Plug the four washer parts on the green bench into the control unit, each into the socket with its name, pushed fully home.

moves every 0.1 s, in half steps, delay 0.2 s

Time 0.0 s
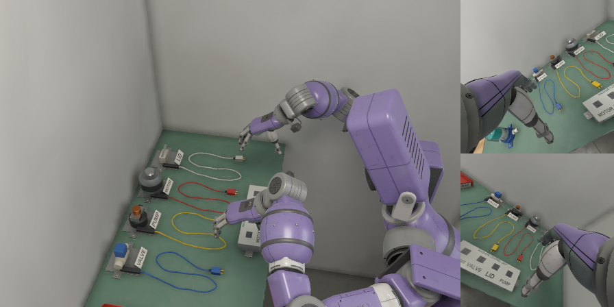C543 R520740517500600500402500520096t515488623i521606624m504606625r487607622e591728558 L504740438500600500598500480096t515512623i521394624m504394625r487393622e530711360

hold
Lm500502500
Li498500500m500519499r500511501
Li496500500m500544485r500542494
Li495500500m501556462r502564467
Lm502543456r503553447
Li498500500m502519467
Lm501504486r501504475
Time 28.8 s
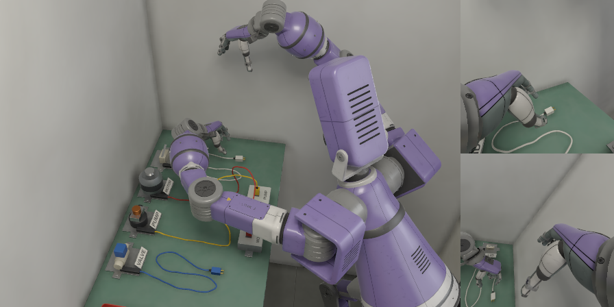C543 R500688563493599510425488565096t515488623i521606624m504606625r487607622e580689551 L492772558549587503484513402029t514483625i515423626m506457574r490460566e481735463

L495538507
L500522500
L500508500
hold
hold
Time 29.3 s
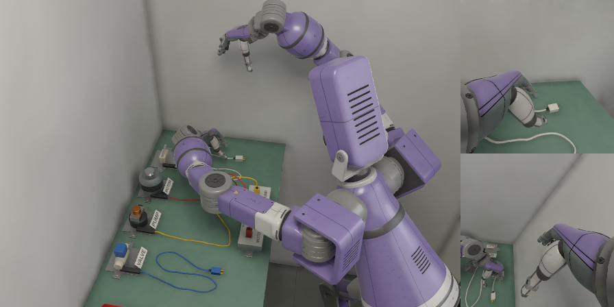C543 R500688563493599510425488565096t515488623i521606624m504606625r487607622e580690551 L491783563558582499498500400028t515483625i515423626m506457574r490460566e486739471

hold
L512504503t500497500i500504500
L527512507498502499500t500495500i500505500
L541524511498504499500t500495500i500506500
L547532513500506500500t500495500i500506500
L541538511500506500500t500496500i500506500
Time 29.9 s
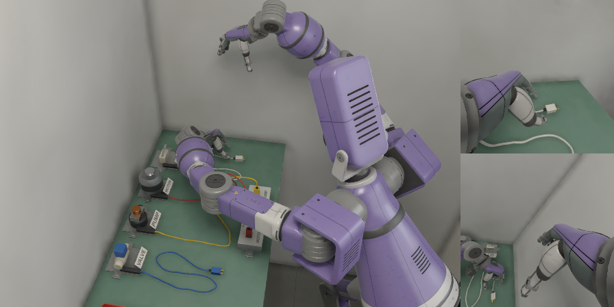C543 R500688563493599510425488565096t515488623i521606624m504606625r487607622e580689551 L494785564557582498497500400024t515480625i515426626m506457574r490460566e487739471

L525536506t500496500i500506500
L511530505t500495500i500506500
L506520502t500495500i500506500
Lt500495500i500506500
Lt500495500i501506500
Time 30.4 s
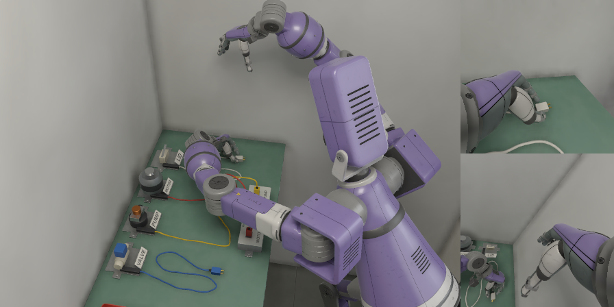C543 R500688563493599510425488565096t515488623i521606624m504606625r487607622e580690551 L502794566557582496494500400013t515474625i515435626m506457574r490460566e489744473

L498500499t500495500i501506500
Lt500498499i500503499
Lt501485495i502516494m500500499r500500499
Lt503472489i505528487m500500497r500500497
Lt504463483i507535481
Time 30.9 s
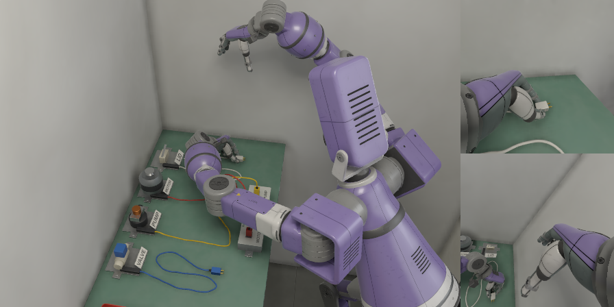C543 R500688563493599510425488565096t515488623i521606624m504606625r487607622e580690551 L502794566557582496494500400007t515470625i516440626m506457574r490460566e489745473

Li507534481m500500497r500500497
Lt504464483i507534481m500500497r500500497
Lm500500497
L500496500m500500497r500500497
L500476500503502503500
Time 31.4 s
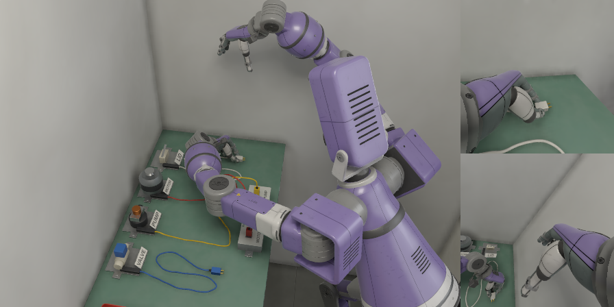C543 R500688563493599510425488565096t515488623i521606624m504606625r487607622e580690551 L502795566557582496494500400004t515468624i516441625m506456570r490460561e489745473

L502450496508508508500m500500497r500499497e486468487
L505414487522520516500e471450470
L509390473533532525500
L512382455541538531500t505465483m500500497r500499498
L515386439544542534500
